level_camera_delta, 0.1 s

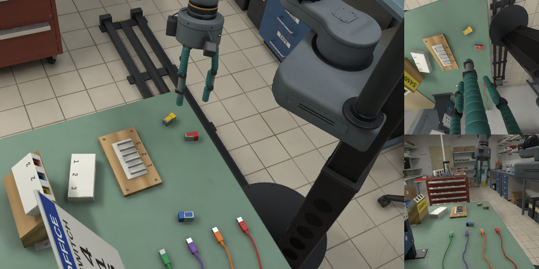R 68 792 750, -3 96 -28, 55 25 79, 64. Base. Camera 1842, 10 78 62, 99 -12 0

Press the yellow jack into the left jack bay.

R492519512508459511472 B500500500
